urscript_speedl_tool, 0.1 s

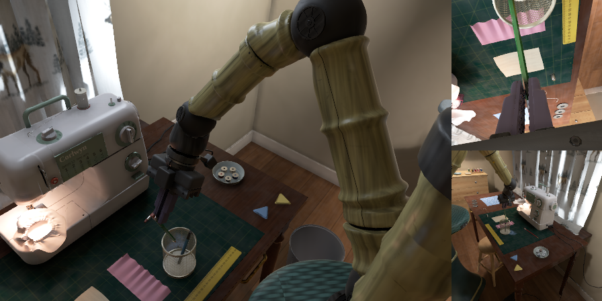R -94 602 498, -30 87 -39, 80 0 -60, 7. Camera 812, 5 64 77, 100 -7 0

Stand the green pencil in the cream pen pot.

speedl(in_tool([0.094, 0.004, 0.096, 0.00, 0.00, 0.00]), a=5)
rq_move(240)
